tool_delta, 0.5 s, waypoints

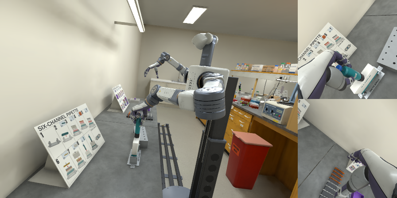R 37 102 1435, 0 100 0, -100 0 -2, 96, tips 15 -12 123, 21 106 124, 4 106 125, -13 107 122, -28 104 102. L -21 330 839, 0 100 1, 91 1 -41, 22, tips 15 -29 124, 24 -66 125, 6 -65 125, -10 -40 60, -21 -39 54. Base. Camera 565, 3 22 98, 99 -12 0

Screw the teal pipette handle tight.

R500500500 L499499501499501589485t501484496i499506498m500508497r500499496l500499498 B500500500
